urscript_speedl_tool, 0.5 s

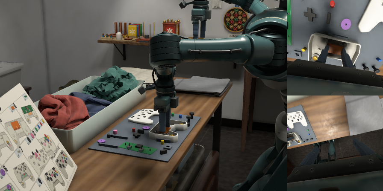R 238 251 1707, 0 100 0, 37 0 93, 110. L 73 519 1338, 0 100 0, 37 0 93, 40. Base. Camera 1381, 0 29 96, 100 1 0

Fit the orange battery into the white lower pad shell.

speedl(in_tool([0.000, 0.000, 0.000, 0.00, 0.00, 0.00]), a=5) # right
rq_move(0) # right
speedl(in_tool([0.001, -0.001, 0.005, 0.00, 0.00, 0.00]), a=5) # left
rq_move(163) # left
set_base([0.000, 0.000, 0.000])
